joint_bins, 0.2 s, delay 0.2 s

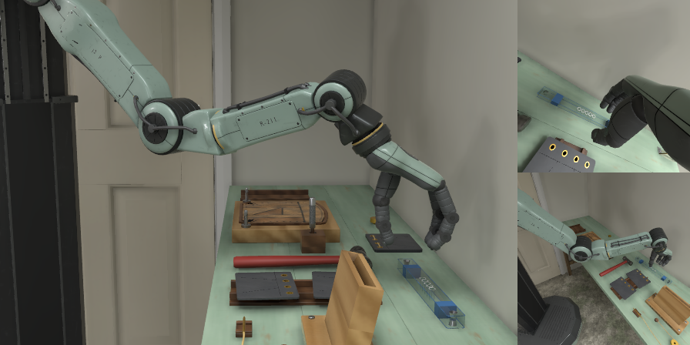R joints -14 41 67 16 -74 -27, 771 246 928, -1 -1 -100, 76 65 -1, 50, tips 19 21 148, 27 91 150, 5 90 150, -16 91 145. Torso joints 664. Base. Camera 1331 -672 1210, -70 70 -16, 71 70 0

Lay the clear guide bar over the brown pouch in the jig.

128 134 110 133 137 118 111 128 128 128 128 128 128 128 128 128 128 128 128 128 128 128 128
